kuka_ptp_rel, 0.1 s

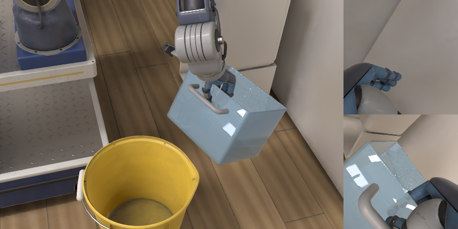R joints 10 49 -54 117 -97 -65 42, 533 -416 461, -15 -6 -99, 90 41 -16, 0, tips 12 31 103, 18 42 105, 4 42 105, -11 43 102. L joints 4 1 -1 140 -32 -47 110, 666 66 768, 56 -82 -11, -81 -57 9, 81, tips 13 10 103, 18 -89 104, 3 -89 105, -11 -90 102. Torso joints 113. Camera 223 -1080 1153, 22 66 -72, 96 -28 3

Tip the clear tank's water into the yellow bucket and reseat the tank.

R: PTP_REL {A1 1.09, A2 1.08, A3 3.01, A4 2.61, A5 4.43, A6 -1.28, A7 -6.08}
L: PTP_REL {A1 0.00, A2 0.10, A3 0.00, A4 0.06, A5 0.07, A6 -0.13, A7 -0.11}
